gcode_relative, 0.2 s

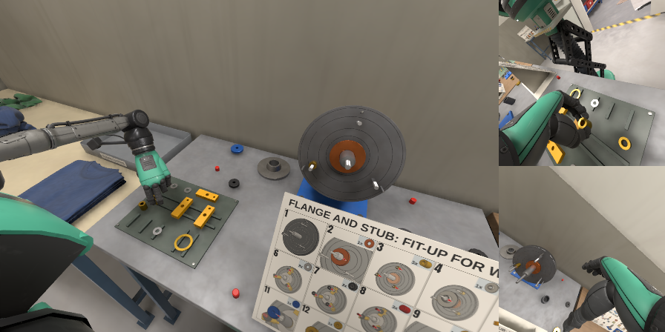R 473 -150 594, 0 0 -100, 100 0 0, 96, tips 15 -12 123, 21 106 124, 4 106 125, -13 107 122, -28 104 102. L 347 477 81, -1 7 -100, 54 84 5, 13, tips 16 -33 124, 24 -60 125, 6 -62 125, -10 -41 57, -22 -41 52. Base. Head 26 39. Camera 89 38 562, 68 33 -65, 43 -90 -1

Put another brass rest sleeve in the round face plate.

T2 G91 G1 X9.7 Y-32.0 Z32.6 A1.6 B-4.9 C-3.1 S0.4
T2 M100 (thumb) 0.3 -5.3 -2.6
T2 M100 (index) -0.6 2.7 -1.0
T2 M100 (middle) 0.0 3.2 -1.5
T2 M100 (little) -0.3 -1.1 -0.9
